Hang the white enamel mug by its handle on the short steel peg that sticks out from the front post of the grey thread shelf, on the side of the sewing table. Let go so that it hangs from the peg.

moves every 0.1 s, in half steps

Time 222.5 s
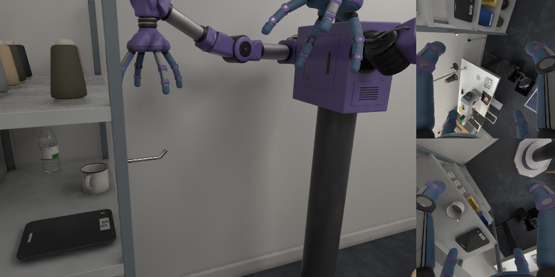C516 R451531515500600500557500418195t500390679i609500679m500609679r391500679 L558500443456584469506538592195t500610679i610500679m500390679r390500679

Lt500499500i499500500m500501500r501500500
R499486502497498498500 L489504498504500500500t500488500i488500500m500512500r512500500
R496462502493498496500 L473512498513500501500i488500500m500512500r512500500
R496432502486496496500 L453522498524500502500t500489500i489500500m500511500r511500500
R499410502481494496500 L436532495532500505500t500494500i489500500m500511500r511500500
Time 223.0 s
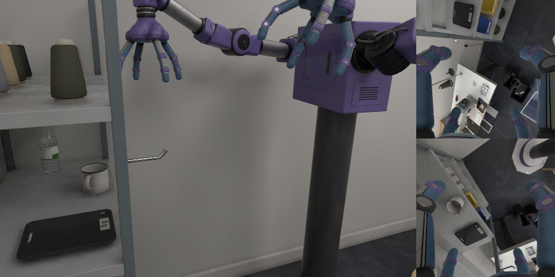C516 R451521515502600493559493419195t500390679i609500679m500609679r391500679 L551504443455587479506526596174t500597679i597500679m500403679r403500679

R505400496479496497500 L429536495535500507500t500495500i489500500m500511500r511500500
R511398490479496500500 L429538495537498508500t500495500i489500500m500511500r511500500
R519406488484496500500 L431538495537498508500t500494500i489500500m500511500r511500500
R522418490488498500500 L432540493536498510500t500493500i489500500m500511500r511500500
R523436493492500498500 L435542492536498510500t500492500i489500500m500511500r511500500
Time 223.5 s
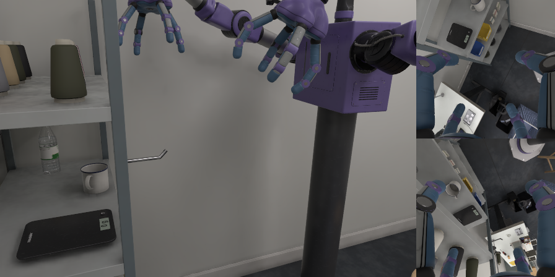C516 R455497513503598479561481423195t500390679i609500679m500609679r391500679 L532514442450586509504492600147t500587679i580500679m500420679r420500679

R519454495495498497500 L435542492535498511500t500491500i489500500m500511500r511500500
R512474500 L440542492535498511500t500491500i495500500m500505500r505500500
L441544493535498511500t500491500i495500500m500505500r505500500
R502500501 L444546493536498514500t500491500i496500500m500504500r504500500
L448546493536496514500t500491500
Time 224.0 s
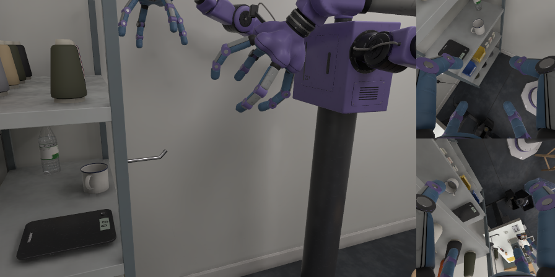C516 R457492513505597477561479424195t500390679i609500679m500609679r391500679 L517526441441573535505460591124t500573679i570500679m500430679r430500679

R501500498 L453546493535494516500t500493499i485500498m500515498r515500498
L456546493533494515500t500497500i499500500m500501500r501500500
L459548495533494515500t500490498i487500498m500513498r513500498
L465548493533492515500t500500501i506500501m500494501r494500501
L469548493532490516500t500501500
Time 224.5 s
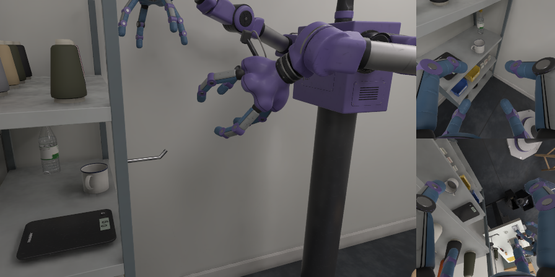C516 R457492512505597477561479424195t500390679i609500679m500609679r391500679 L506538440431551551507434575108t500565679i563500678m500437678r438500678

L473546496532488516500t500505501
L475546495532488516500
L477546496532488516500
L480544498530486515500
L486542501530484515500
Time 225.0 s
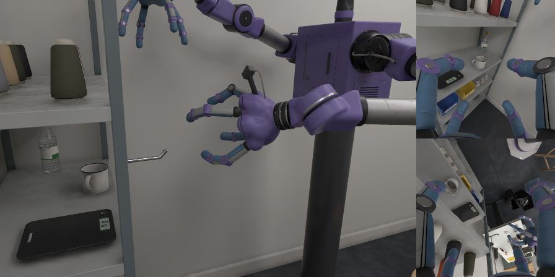C516 R457492512505597477561479424195t500390679i609500679m500609679r391500679 L500548439419524554510416553117t500569679i568500679m500432679r432500679

L489542503530482515500
L490540501529480514500
L494538503527480513500
L494534506528478512500
L498530508529476510500
